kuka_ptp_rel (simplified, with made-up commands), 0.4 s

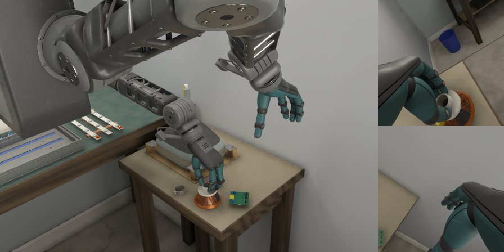R joints 10 118 -29 140 55 -35 68, 398 -363 295, 0 0 -100, 100 0 0, 96, tips 15 -12 123, 21 106 124, 4 106 125, -13 107 122. L joints 51 7 -94 88 51 -44 0, 340 -191 58, 1 0 -100, -8 100 0, 22, tips 15 -27 124, 24 -63 125, 7 -64 125, -10 -40 63. Torso joints 357. Base. Camera -241 -804 714, 57 67 -48, 74 -67 -6

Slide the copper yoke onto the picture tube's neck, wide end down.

L: PTP_REL {A1 0.53, A2 0.30, A3 0.45, A4 1.28, A5 0.08, A6 -1.00, A7 0.57}
L: GRIP(6.2)
L: SET_thumb({thumb_x 0.1, thumb_y -1.9, thumb_z -0.5})
L: SET_ring({ring_x 0.0, ring_y -0.1, ring_z -4.5})
